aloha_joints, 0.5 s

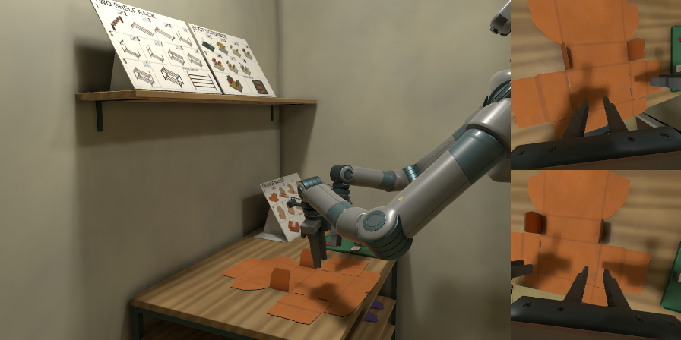R joints 44 23 -55 92 53 -92 57, 605 -84 930, 3 19 -98, -9 -98 -19, 36. L joints 41 26 -48 92 58 -91 41, 600 115 933, -1 -29 -96, -9 -95 29, 36. Torso joints 904. Base. Camera 188 1375 1412, 45 -88 -13, -89 -45 -2
[0.708, 0.455, -0.836, 1.613, 1.021, -1.587, 0.715, 0.28, 0.768, 0.396, -0.954, 1.611, 0.929, -1.600, 1.001, 0.28, 0.904, 0.000, 0.000, 0.000]

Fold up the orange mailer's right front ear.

[0.575, 0.567, -0.847, 1.911, 0.977, -1.645, 0.872, 0.28, 0.607, 0.526, -1.009, 1.888, 0.832, -1.660, 1.140, 0.28, 0.904, 0.000, 0.000, 0.000]
